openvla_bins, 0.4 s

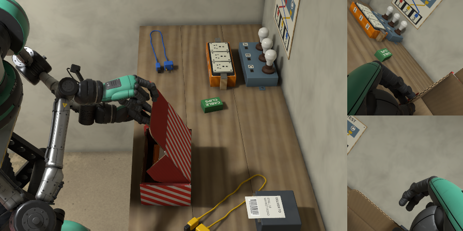R -78 -38 1332, 59 50 63, 77 -59 -25, 36, tips 15 21 124, 23 72 125, 6 72 125, -10 40 66, -21 39 60. L -50 17 1541, 86 49 -17, -45 56 -70, 1, tips 15 -37 124, 24 -53 126, 6 -52 126, -10 -43 56, -22 -42 51. Base. Camera 1155, 0 -75 -66

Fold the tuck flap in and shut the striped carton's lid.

140 148 138 127 126 127 63 128 132 128 128 126 128 129 126 128 128 128 128 128 128 128 128 128 128 128 128 128 0 128 128 128 128 128 128 128 128 128 128 128 128 128 128 128 128 128 128
